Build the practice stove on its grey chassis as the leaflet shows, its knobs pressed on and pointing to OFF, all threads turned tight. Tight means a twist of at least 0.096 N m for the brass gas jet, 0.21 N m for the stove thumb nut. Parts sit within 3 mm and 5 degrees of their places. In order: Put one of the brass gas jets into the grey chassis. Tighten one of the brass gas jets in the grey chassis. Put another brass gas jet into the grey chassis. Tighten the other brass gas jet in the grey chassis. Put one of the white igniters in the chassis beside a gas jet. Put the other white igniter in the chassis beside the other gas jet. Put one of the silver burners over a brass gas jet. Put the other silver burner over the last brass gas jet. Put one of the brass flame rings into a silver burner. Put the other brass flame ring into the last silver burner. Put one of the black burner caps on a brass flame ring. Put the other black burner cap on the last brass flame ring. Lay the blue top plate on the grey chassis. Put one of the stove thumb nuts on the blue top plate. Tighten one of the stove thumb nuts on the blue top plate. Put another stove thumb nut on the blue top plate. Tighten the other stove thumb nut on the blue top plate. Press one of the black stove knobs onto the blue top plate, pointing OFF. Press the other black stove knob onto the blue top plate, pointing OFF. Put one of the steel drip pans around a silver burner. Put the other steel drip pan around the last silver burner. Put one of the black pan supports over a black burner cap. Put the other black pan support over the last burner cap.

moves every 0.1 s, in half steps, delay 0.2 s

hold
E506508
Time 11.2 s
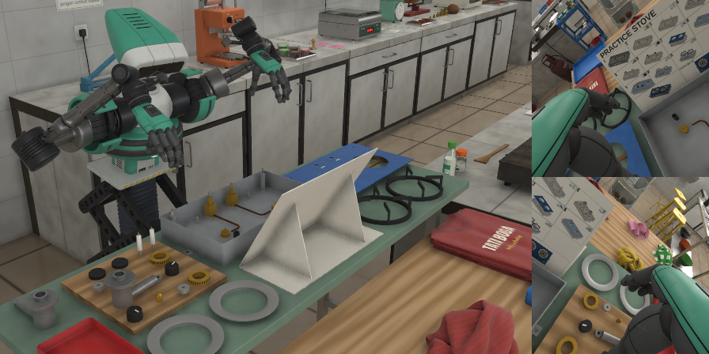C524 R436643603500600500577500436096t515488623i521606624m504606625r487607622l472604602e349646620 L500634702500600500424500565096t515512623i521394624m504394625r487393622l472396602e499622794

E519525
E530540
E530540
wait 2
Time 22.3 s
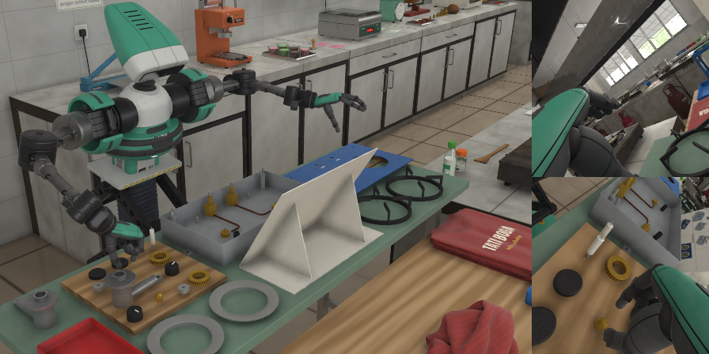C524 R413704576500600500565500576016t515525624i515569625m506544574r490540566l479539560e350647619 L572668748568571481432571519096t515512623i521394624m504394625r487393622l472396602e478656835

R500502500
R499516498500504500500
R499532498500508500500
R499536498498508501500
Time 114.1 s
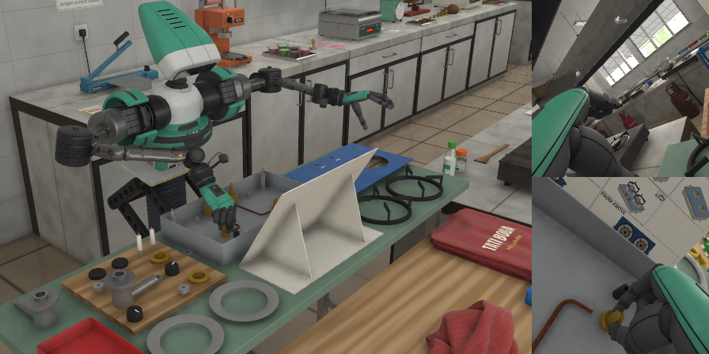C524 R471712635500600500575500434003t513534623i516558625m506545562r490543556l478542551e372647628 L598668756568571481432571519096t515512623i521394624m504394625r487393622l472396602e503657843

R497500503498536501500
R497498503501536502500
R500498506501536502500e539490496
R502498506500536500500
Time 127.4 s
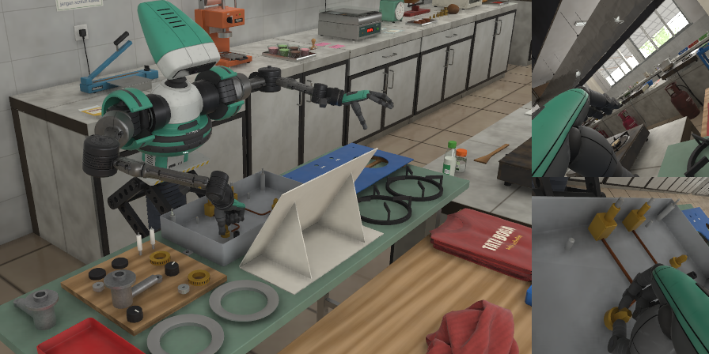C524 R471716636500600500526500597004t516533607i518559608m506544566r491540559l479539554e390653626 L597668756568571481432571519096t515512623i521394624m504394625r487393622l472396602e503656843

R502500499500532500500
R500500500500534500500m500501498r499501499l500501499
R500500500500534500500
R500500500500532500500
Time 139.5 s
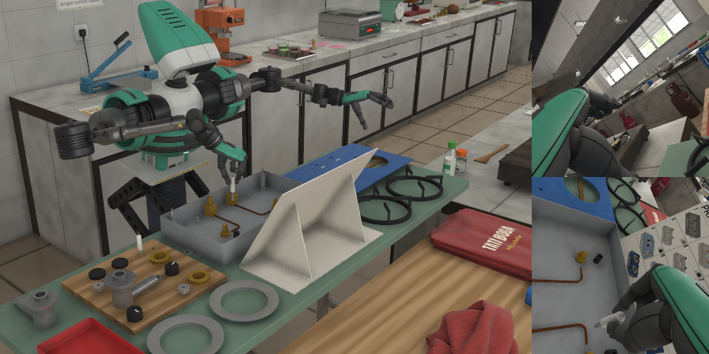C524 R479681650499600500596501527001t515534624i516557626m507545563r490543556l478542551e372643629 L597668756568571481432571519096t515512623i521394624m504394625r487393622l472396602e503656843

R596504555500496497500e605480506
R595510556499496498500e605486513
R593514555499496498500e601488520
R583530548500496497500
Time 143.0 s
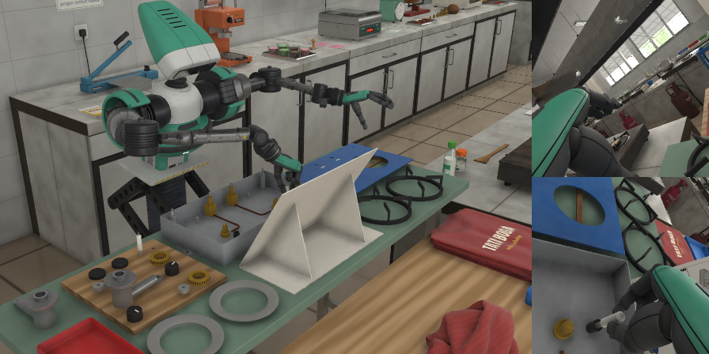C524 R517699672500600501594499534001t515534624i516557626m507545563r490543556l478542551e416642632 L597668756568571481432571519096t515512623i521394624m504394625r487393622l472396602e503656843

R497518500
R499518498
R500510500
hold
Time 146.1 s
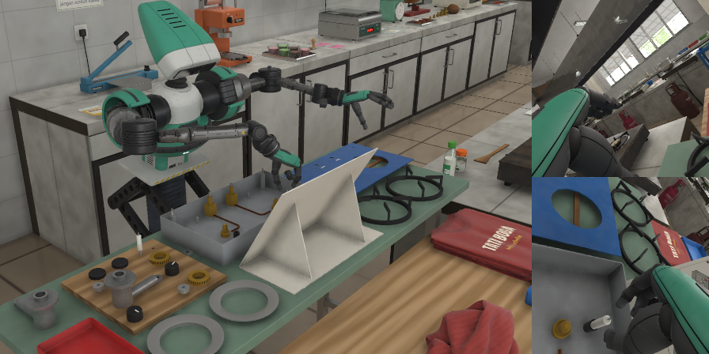C524 R516693671501600500594499533017t515524624i515569625m506544574r490540566l479539560e415641632 L598668756568571481432571519096t515512623i521394624m504394625r487393622l472396602e503656843

R414480444500514500500
R407492440501512502500
R406500441501512502500e393508491
R406506441500514503500
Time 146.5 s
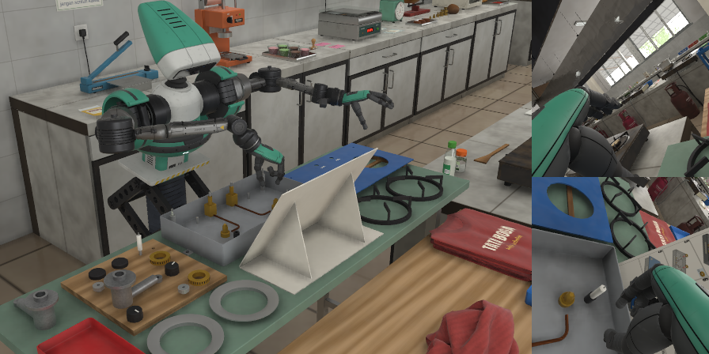C524 R501688662501600500597499525017t515524624i515569625m506544574r490540566l479539560e400639628 L597668756568571481432571519096t515512623i521394624m504394625r487393622l472396602e503656843

R406508441498514501500
R404508439498512501500
R404508439500512503500
R404508439500514503500
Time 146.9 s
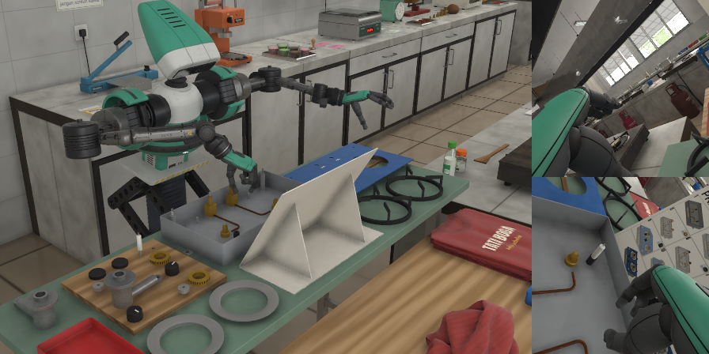C524 R484689651501600500599499516017t515524624i515569625m506544574r490540566l479539560e378642628 L598668756568571481432571519096t515512623i521394624m504394625r487393622l472396602e503656843

R406508441501514502500
R406508441501514502500
R406508441500512503500
R406506441498512501500
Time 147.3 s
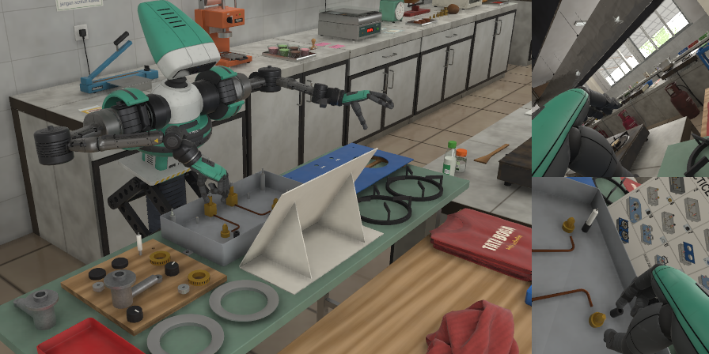C524 R462691637501600500600499505017t515524624i515569625m506544574r490540566l479539560e356648634 L597668756568571481432571519096t515512623i521394624m504394625r487393622l472396602e503656843

R406506441498514501500e433530557
R406508441500514503500e443532556
R407508440501514502500e453530556
R407504440500512500500e459528553
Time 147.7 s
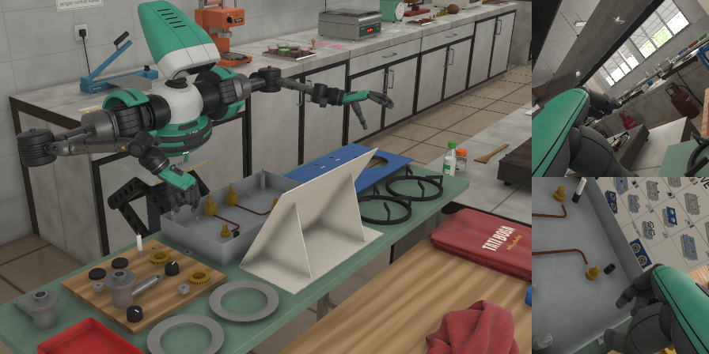C524 R442692625501600500600499495017t515524624i515569625m506544574r490540566l479539560e339654645 L597668756568571481432571519096t515512623i521394624m504394625r487393622l472396602e503656843

R408506444498512501500
R415506449500512503500
R433506457500510503500
R452504468501508502500
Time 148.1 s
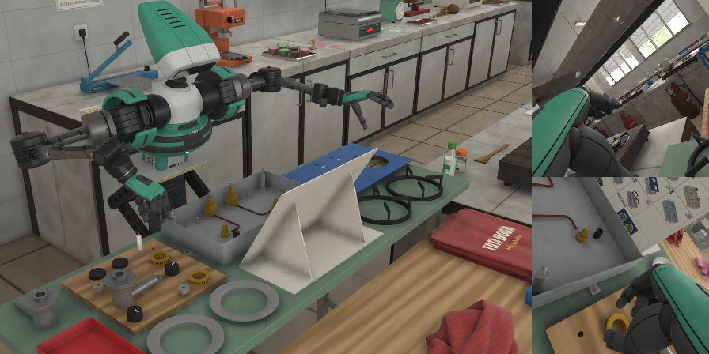C524 R422694612501600500599499486017t515524624i515569625m506544574r490540566l479539560e330660657 L597668756568571481432571519096t515512623i521394624m504394625r487393622l472396602e503656843

R475502482
hold
R500498500498500501500
hold
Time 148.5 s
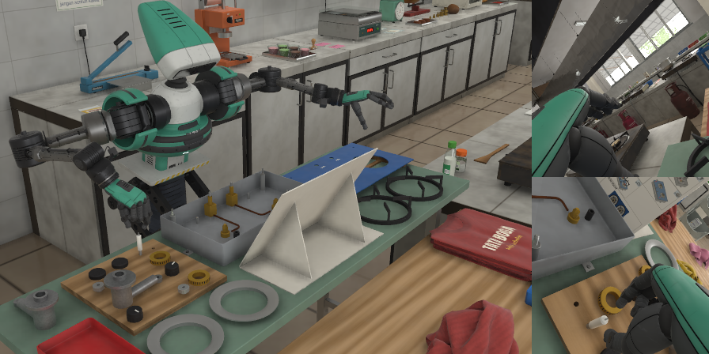C524 R414694607500600501598500482017t515524624i515569625m506544574r490540566l479539560e327661661 L597668756568571481432571519096t515512623i521394624m504394625r487393622l472396602e503656843

R501502502
R503518503
R504534502500498500500
R504538502
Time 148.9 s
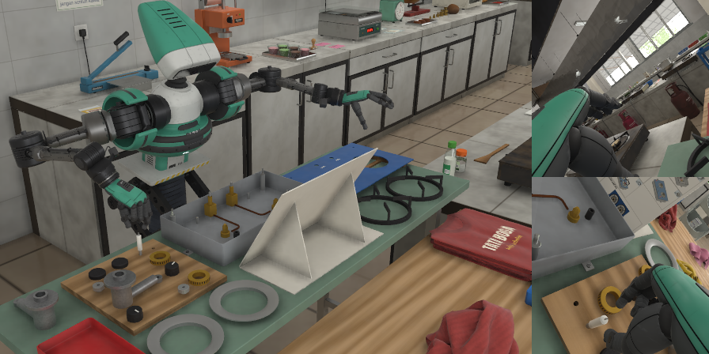C524 R414695607500600500598500482017t515524624i515569625m506544574r490540566l479539560e327661661 L597668756568571481432571519096t515512623i521394624m504394625r487393622l472396602e503656843

R503532500e500506503
R500530500e498508504
R500526500
R498516501
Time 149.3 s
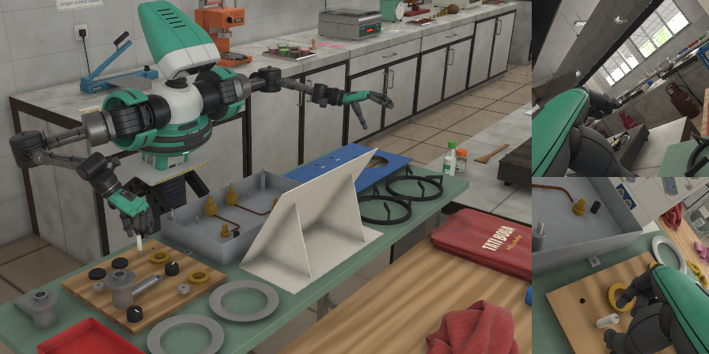C524 R415702607500600500598500482017t515524624i515569625m506544574r490540566l479539560e327662662 L597668756568571481432571519096t515512623i521394624m504394625r487393622l472396602e503656843

hold
hold
hold
Rt500505500i500496500
hold
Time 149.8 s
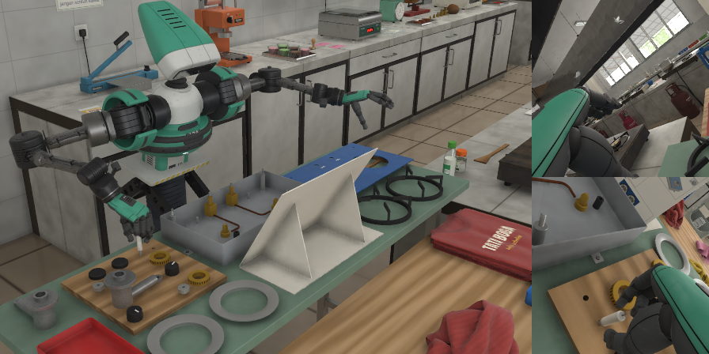C524 R415705607500600500598500482017t515524624i515569625m506544574r490540566l479539560e326662662 L597668756568571481432571519096t515512623i521394624m504394625r487393622l472396602e503656843

Rt500505500i500496500
Rt500504500i500496500
Rt500504500i500496500
Rt500504500i500496500
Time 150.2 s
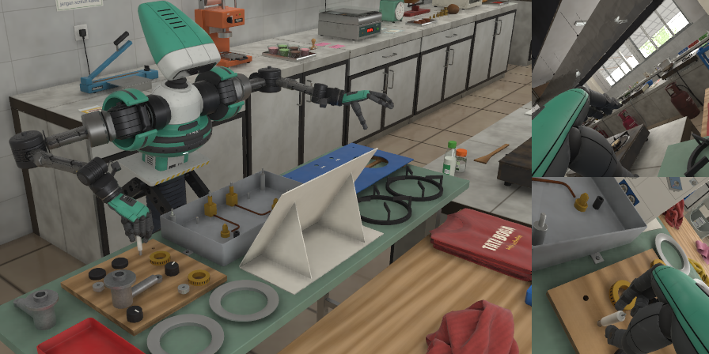C524 R415705607500600500598500482010t515529624i515565625m506544574r490540566l479539560e326662662 L597668756568571481432571519096t515512623i521394624m504394625r487393622l472396602e503656843

Rt500504500i500496500
Rt500504500i500496500
Rt500504500i501495500
Rt500503499i500497499
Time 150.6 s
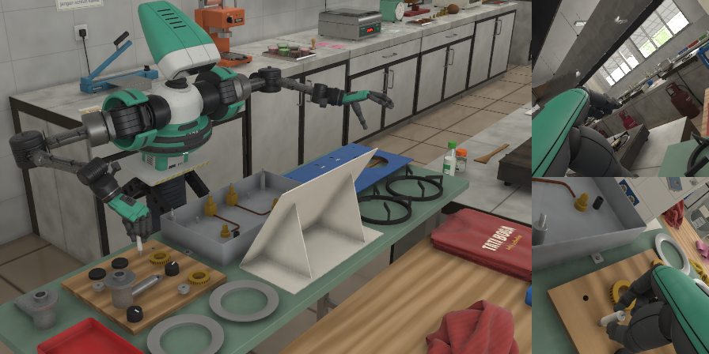C524 R415705607500600500598500482003t515534625i515560625m506544574r490540566l479539560e326662662 L597668756568571481432571519096t515512623i521394624m504394625r487393622l472396602e503656843

Rt501508497i501492497m500500498r500500498l500500498
Rt501514495i502488495m500500497r500500497l501500497
Ri502487495m500500497r500500497
Rt501514495m500500497r500500497l501501497
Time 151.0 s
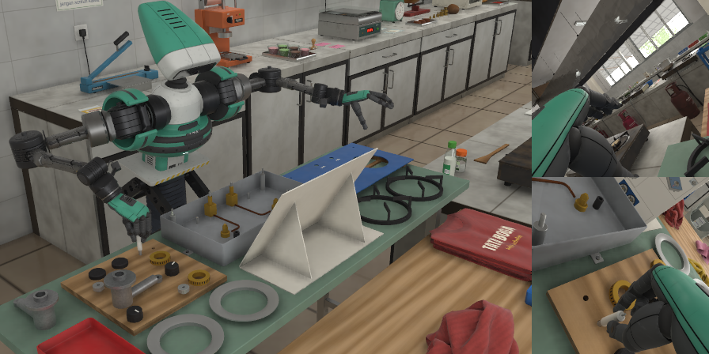C524 R415705607500600500598500482001t515535624i516559625m506544573r490540565l478539559e326662662 L597668756568571481432571519096t515512623i521394624m504394625r487393622l472396602e503656843

Rm500500497r500500497
Rm500500497r500500497l500500498
Rm500500497r500500497l500500498
hold
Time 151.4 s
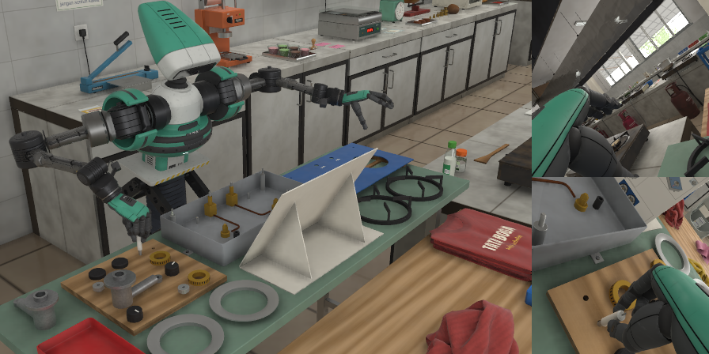C524 R415705607500600500598500482000t515536624i516558625m506544570r490540561l479540555e326662662 L597668756568571481432571519096t515512623i521394624m504394625r487393622l472396602e503656843

Rm500500497r500501497l500501498
hold
Rm500500497l500501498
R500492500m500500497r499501499
R500476500
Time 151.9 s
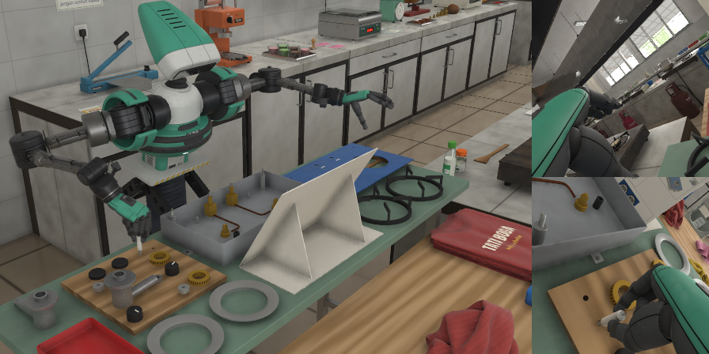C524 R415705607500600500598500482000t515536624i516559625m506544566r490541557l479541552e326662662 L597668756568571481432571519096t515512623i521394624m504394625r487393622l472396602e503656843

R504460502
R510450502t502513496m500501499r500501499
R529444510
R558438519
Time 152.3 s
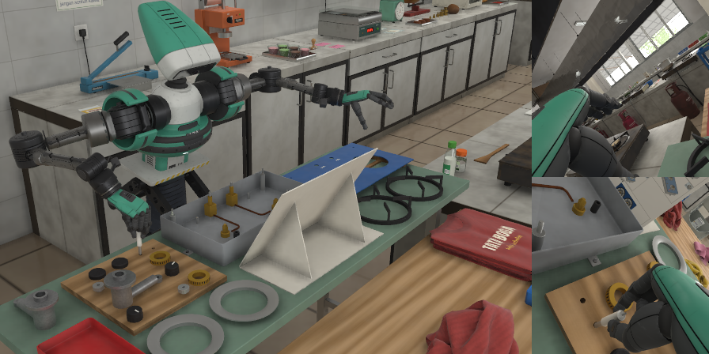C524 R415701607500600500598500482000t515536624i516559625m506544563r490542557l478541551e326662662 L597668756568571481432571519096t515512623i521394624m504394625r487393622l472396602e503656843

R583444527
R598458532
R605472534
R608480535
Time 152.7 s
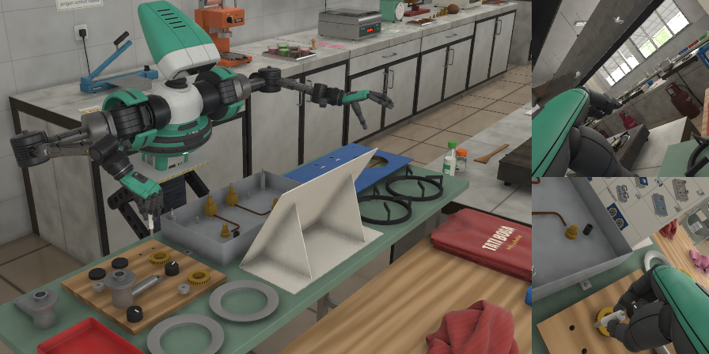C524 R425689611500600500598500482001t515536624i516559625m506545562r490543556l478541551e331658654 L597668756568571481432571519096t515512623i521394624m504394625r487393622l472396602e503656843

R609486536
R609492536
R609496536e581470447
R609500536e588466452
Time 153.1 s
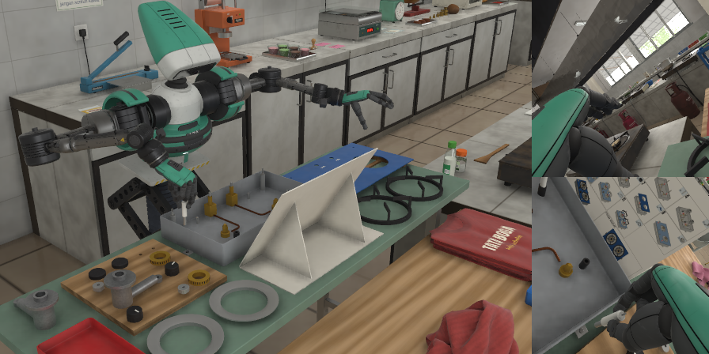C524 R448684618499600500598501482001t515536624i516559625m506545562r490543556l478541551e344652641 L597668756568571481432571519096t515512623i521394624m504394625r487393622l472396602e503656843

R602508534e587470463
R591526530e583480472
R568538521
R535544510
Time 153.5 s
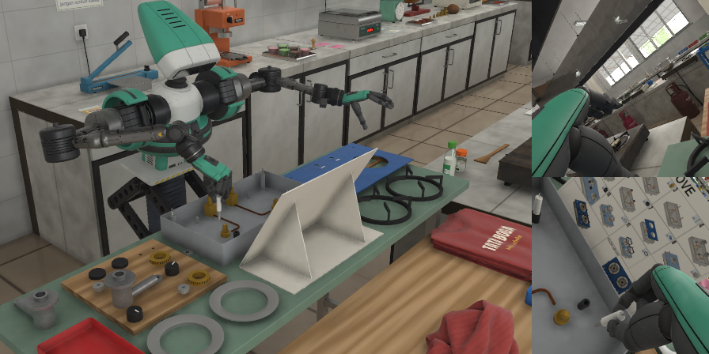C524 R468684625499600500598501483001t515536624i516559625m506545562r490543556l478541551e363645631 L597668756568571481432571519096t515512623i521394624m504394625r487393622l472396602e503656843

R510534502
R497518500
R497504500499500498500
hold
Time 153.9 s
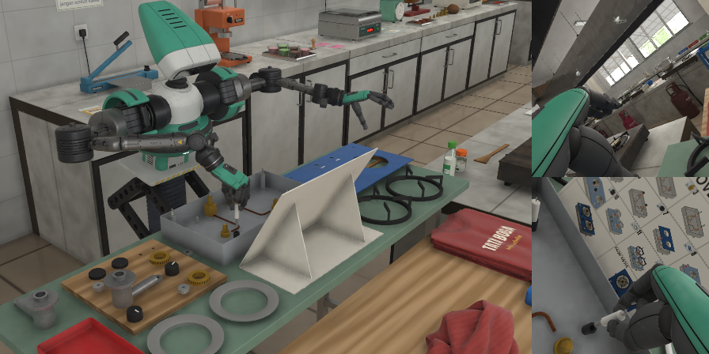C524 R480692628499600500598501482001t515536624i516559625m506545562r490543556l478541551e372645628 L598668756568571481432571519096t515512623i521394624m504394625r487393622l472396602e503656843

hold
R499508498499500498500
R496514498
R496512498500500497500
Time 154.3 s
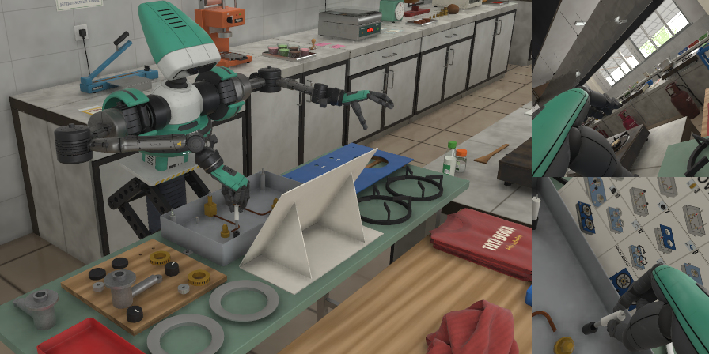C524 R480693628500600500598500482001t515536624i516559625m506545562r490543556l478541551e371645628 L598668756568571481432571519096t515512623i521394624m504394625r487393622l472396602e503656843

hold
hold
hold
R500500500
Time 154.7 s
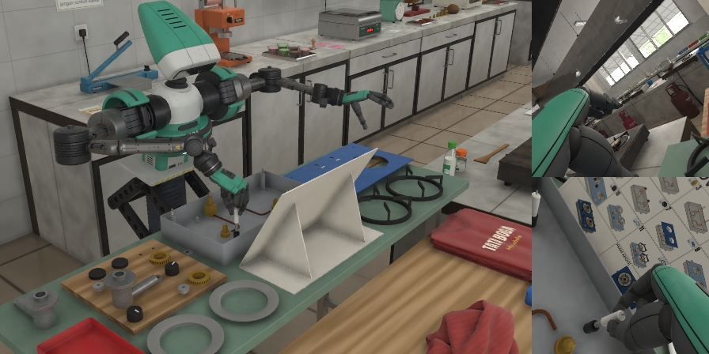C524 R479695628501600499598498482001t515536624i516559625m506545562r490543556l478541551e370646629 L597668756568571481432571519096t515512623i521394624m504394625r487393622l472396602e503656843

R498504501498500501500
R500506500
R501504502
R500502500
R497504503
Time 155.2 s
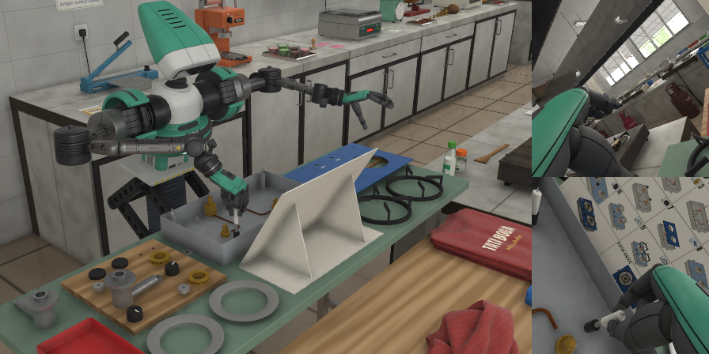C524 R479696628501600499598499482001t515536624i516559625m506545562r490543556l478541551e370646628 L597668756568571481432571519096t515512623i521394624m504394625r487393622l472396602e503656843

R497504500
R500504497
hold
R501502502
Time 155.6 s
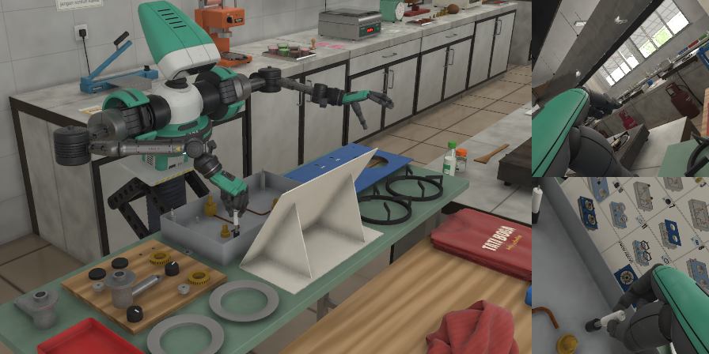C524 R479697628501600499598499482001t515536624i516559625m506545562r490543556l478541551e370647629 L597668756568571481432571519096t515512623i521394624m504394625r487393622l472396602e503656843

R500502503
hold
hold
hold
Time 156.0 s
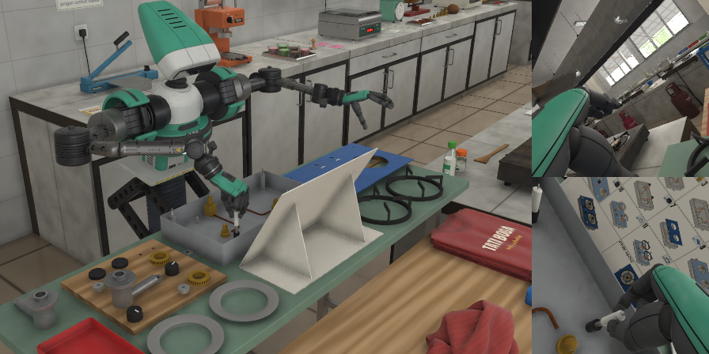C524 R479698628501600499598499482001t515536624i516559625m506545562r490543556l478541551e371647628 L598668756568571481432571519096t515512623i521394624m504394625r487393622l472396602e503656843

R500506500
R500514500
R500518500
R499518498
R497518500
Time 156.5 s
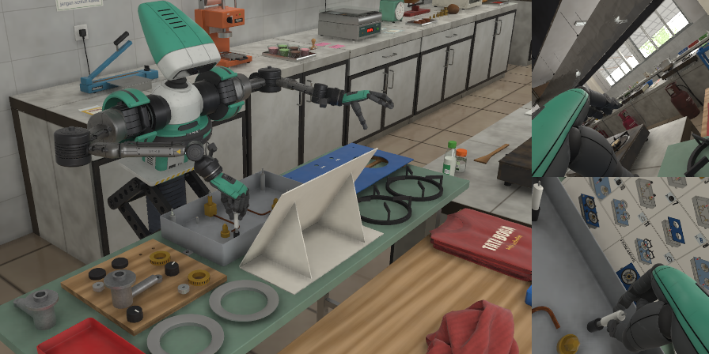C524 R480700628501600499598499482001t515536624i516559625m506545562r490543556l478541551e371647628 L597668756568571481432571519096t515512623i521394624m504394625r487393622l472396602e503656843

R498516501
R500510500
R500504500
hold
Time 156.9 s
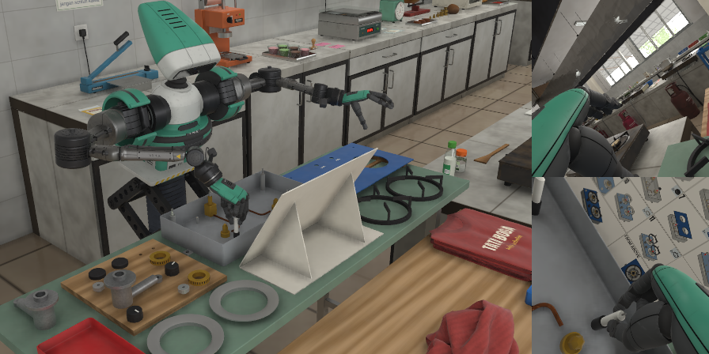C524 R479703628501600499598499482001t515536624i516559625m506545562r490543556l478541551e371648628 L597668756568571481432571519096t515512623i521394624m504394625r487393622l472396602e503656843

hold
Rt501510497i502490497
Rt500503499i500497499
Rt500499500i500501500
Rt500499500i500501500
Rt500498500i500502500
Rt500498500
Rt500494500i499506500m500500502r500499501l500499501
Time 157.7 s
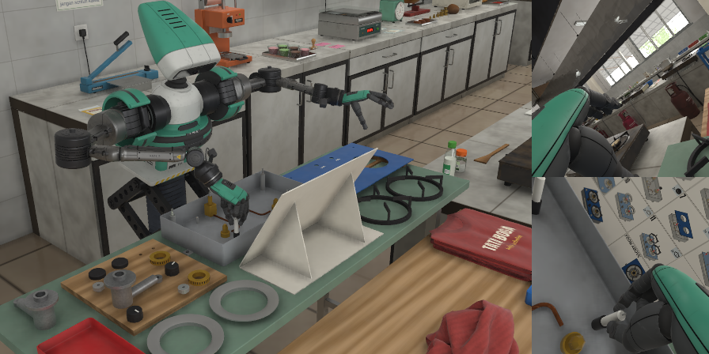C524 R479703628501600499598499482004t515534624i516560625m506545562r490543556l478541551e371649628 L597668756568571481432571519096t515512623i521394624m504394625r487393622l472396602e503656843

Rt500491500i499507500m500497504r500497503l501498503
Rm500500505r500498506l501498505
Ri500503500m500499507
Rm500500506r500500503
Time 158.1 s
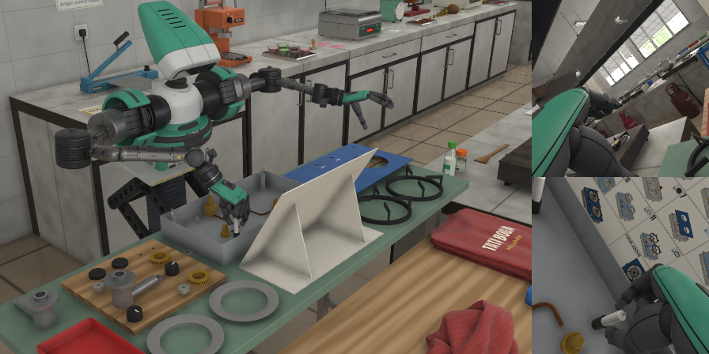C524 R479703628501600499598499482013t515527624i515567625m506544565r490540558l479540553e371649628 L597668756568571481432571519096t515512623i521394624m504394625r487393622l472396602e503656843

Rm500501504r500500502l500500502
Rm500500502r500500502
Rm500500502r500500502l500500502
R500498500r500500502
R500486500m500500502r500500502l500500502
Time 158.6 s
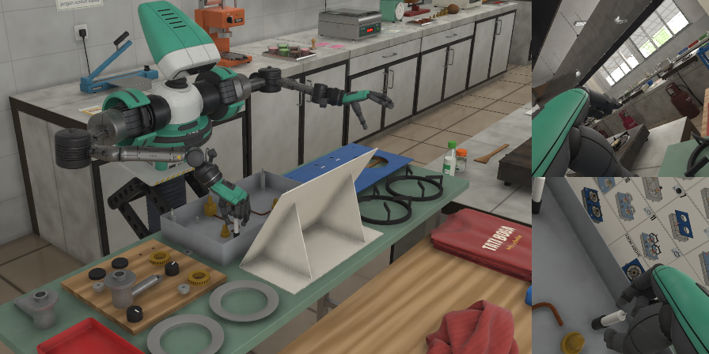C524 R479703628501600499598499482017t515524624i515569625m507544572r490540564l479539557e371649628 L597668756568571481432571519096t515512623i521394624m504394625r487393622l472396602e503656843

R500474500
R500466500
R500464500
R500462500
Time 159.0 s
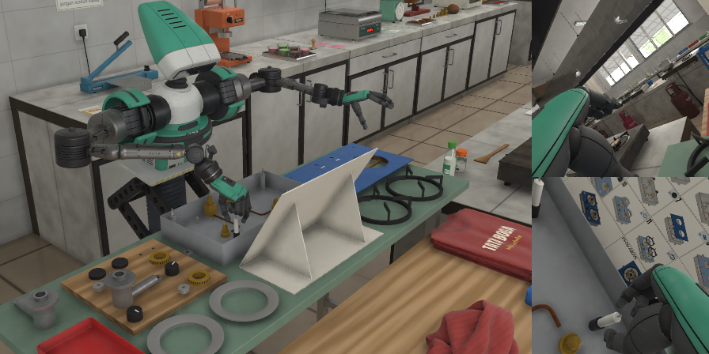C524 R479700628501600499598499482017t515524624i515569625m507544574r490540566l478539560e370648628 L597668756568571481432571519096t515512623i521394624m504394625r487393622l472396602e503656843

R500466500
R500478500
hold
hold
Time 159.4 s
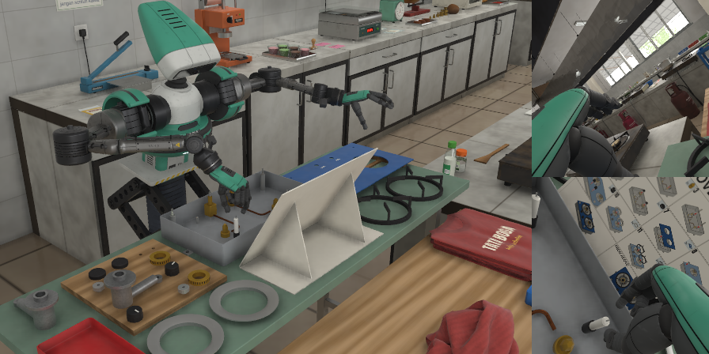C524 R479693628501600499598499482017t515524624i515569625m507544574r490540566l478539560e370647629 L597668756568571481432571519096t515512623i521394624m504394625r487393622l472396602e503656843

hold
Rt500499501i500502501
Rt500491502i500511502m499501511
Rt500479502i503523502m498513534
Rt500470499i506528499m497537546
Rt500473497i505522497m500553535
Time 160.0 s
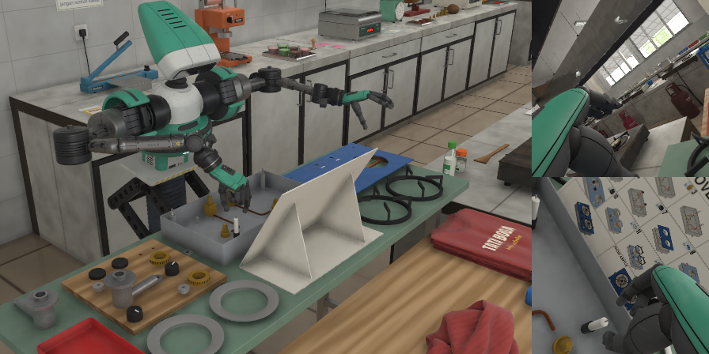C524 R479693628501600499598499482027t515519626i515577627m506543582r490540566l478539560e370646629 L597668756568571481432571519096t515512623i521394624m504394625r487393622l472396602e503656843

Ri506513497m502542516
Rm502526502
Rm501513499
hold
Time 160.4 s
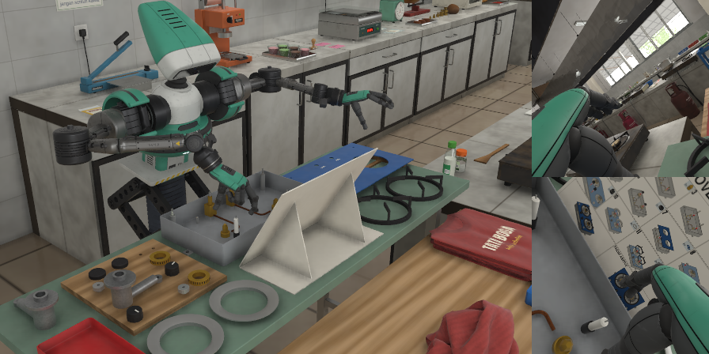C524 R479693628501600499598499482096t515489623i523604625m506597626r490540566l478539560e370646629 L597668756568571481432571519096t515512623i521394624m504394625r487393622l472396602e503656843

R499498498t500505502i500498501m500497500
R483498480t500507502i500499500m500498500e485496504
R464496457t500511503i500497501m500496501r500500499l501500499
R447496437500498500500t500501500i500497500m500499500r500500501l501500500
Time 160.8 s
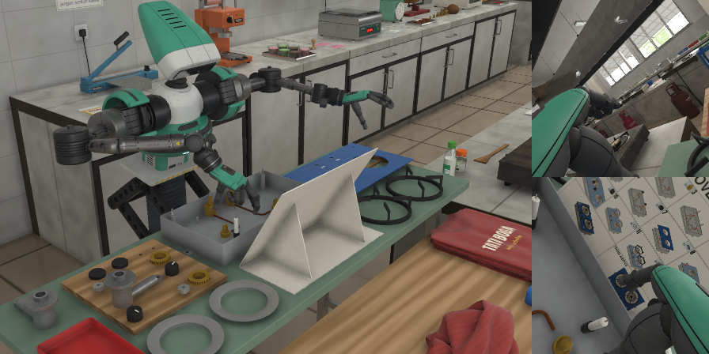C524 R479692628501600499598499482096t515491624i524604625m506603625r490540566l478539560e370646629 L598668756568571481432571519096t515512623i521394624m504394625r487393622l472396602e503656843

R437496425t500504501i500496501m500497500r500500499l500500499
R432496419500498500500t500508501i500495501m500495500r500500497l500500498
R430496417501498502500t500497499i500500499m500499500r500500501l500500501
R430496417501496502500i500501500m500501500r500500502l500500501
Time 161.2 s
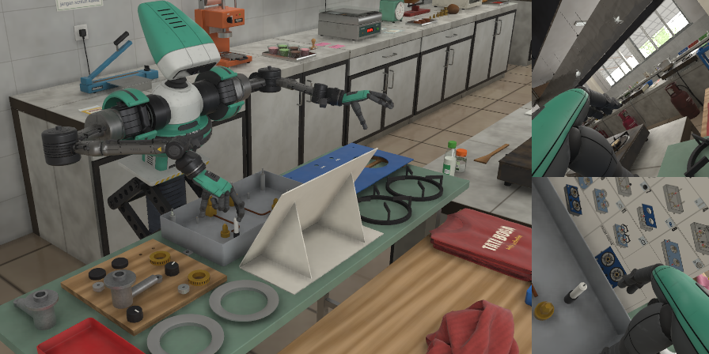C524 R468692614501600499599499483088t515497625i524600626m506600625r490540565l479539559e362648631 L597668756568571481432571519096t515512623i521394624m504394625r487393622l472396602e503656843

R432494416
R430496417
R432496419500498500500
R432496419
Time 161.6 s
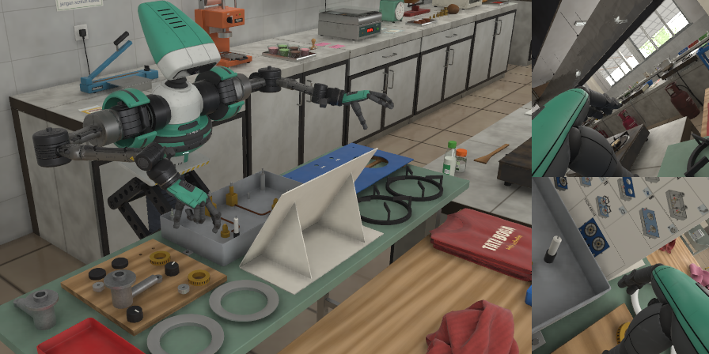C524 R455691599501600499599499485091t515494624i524601626m506600625r490540566l478539559e354650635 L597668756568571481432571519096t515512623i521394624m504394625r487393622l472396602e503656843

R430496417500498503500
R430494417500498503500
R433494418498498501500
R433496418498498501500e519492489
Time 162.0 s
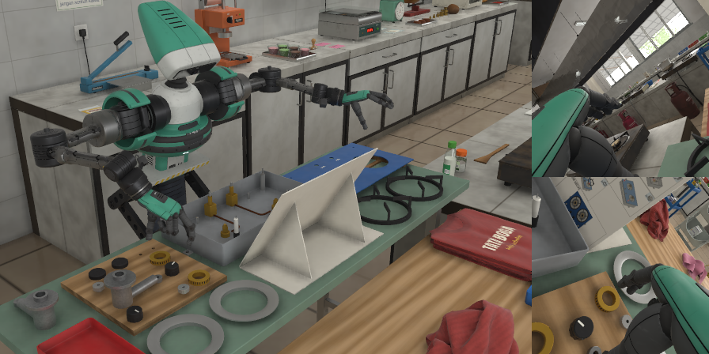C524 R438690579500600500599500487092t515493624i524600626m506600625r490540566l478539559e352651636 L597668756568571481432571519096t515512623i521394624m504394625r487393622l472396602e503656843

R432498419498496501500e528488484
R433494421e540486479
R437496425
R451496439500500500500
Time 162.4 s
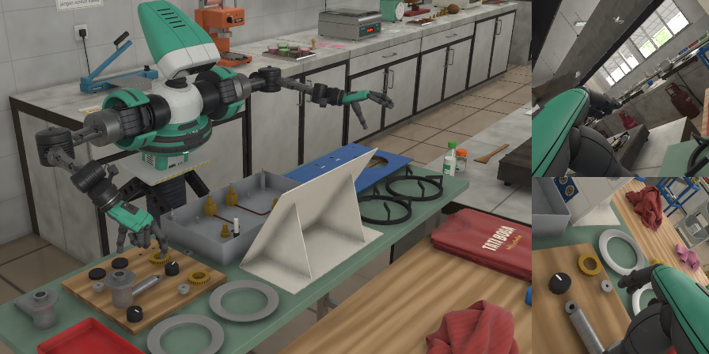C524 R426689564500600500599500489092t515493624i524600626m506600625r490540566l478539559e357649633 L597668756568571481432571519096t515512623i521394624m504394625r487393622l472396602e503656843

R463498456
R479498476500500503500
R492498491
hold
